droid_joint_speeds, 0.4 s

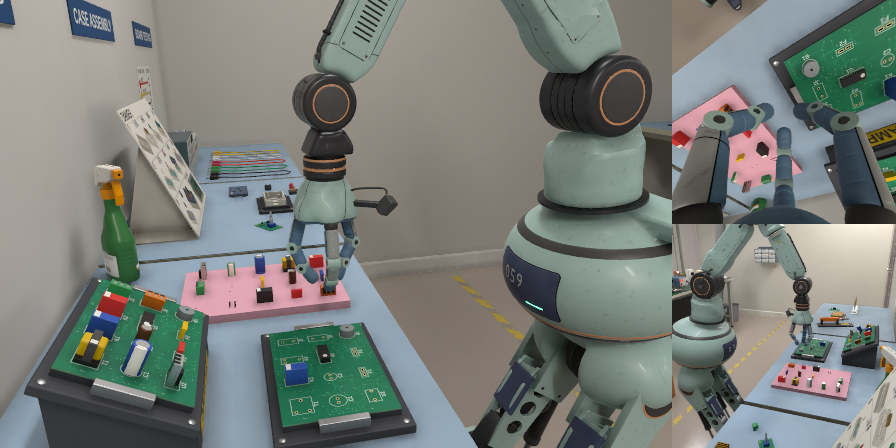R joints 0 25 119 -1 28 -25, 415 1 94, 2 0 -100, 90 44 1, 26, tips 0 -21 146, 18 10 147, -18 10 146. Torso joints 287. Base. Camera 587 687 400, -25 -92 -31, -96 27 -3

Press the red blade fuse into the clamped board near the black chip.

[0.33, 0.12, -0.18, 0.12, 0.07, -1.71, 0.82, 0.000, 0.000, 0.000, 0.000, 0.000, 0.000, 0.000, 0.000, 0.000, 0.000, 0.000, 0.000, 0.000]
